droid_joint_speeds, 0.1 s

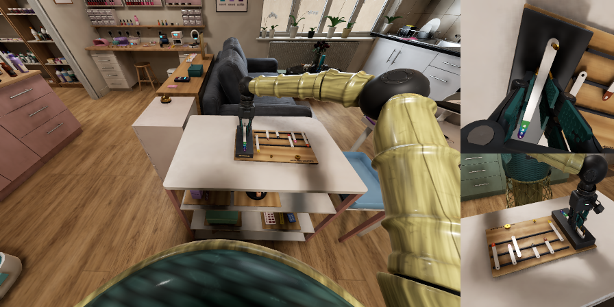R joints 108 7 65 74 -60 -80 -134, 810 118 72, -13 -3 -99, 20 -98 1, 20. Torso joints 466. Camera 129 21 578, 69 18 -70, 26 -97 0

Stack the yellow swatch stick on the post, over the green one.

[0.11, 0.02, 0.02, 0.02, 0.07, -0.07, -0.01, 0.75, 0.001]
